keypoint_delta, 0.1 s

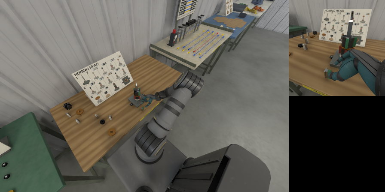R 1 699 451, -50 74 -45, -67 0 75, 17, tips 13 19 105, 13 60 105, 6 37 62. Base. Camera 762, 0 80 61, 100 0 0

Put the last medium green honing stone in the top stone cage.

R494507495501499501501499500t500500500i500500500m500500500 B500500500
